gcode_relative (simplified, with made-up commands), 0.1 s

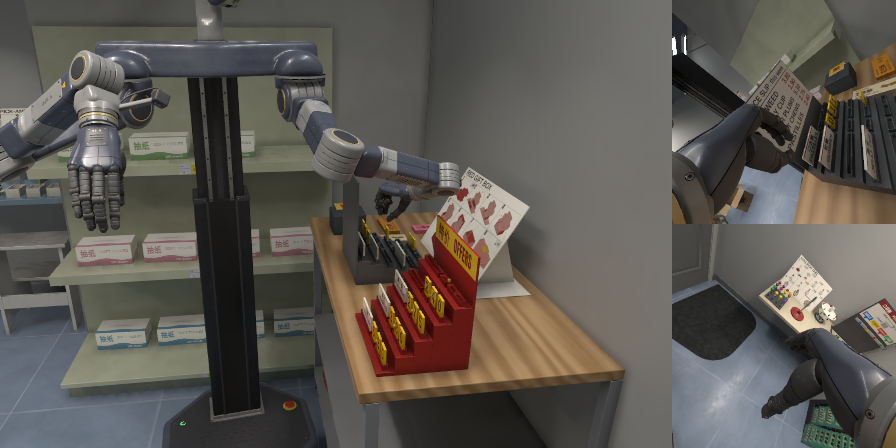R 532 -192 415, 0 0 -100, 100 0 0, 96, tips 15 -12 123, 21 106 124, 4 106 125, -13 107 122, -28 104 102. L 143 434 222, -35 -26 -90, 84 35 -42, 13, tips 15 -33 125, 24 -61 125, 6 -61 125, -10 -40 66, -22 -39 59. Base. Camera 1415 -47 700, -91 24 -35, 25 97 1

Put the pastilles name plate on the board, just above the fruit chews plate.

T2 G91 G1 X-10.0 Y-1.8 Z-2.6 A-0.2 B0.8 C6.0 S12.4
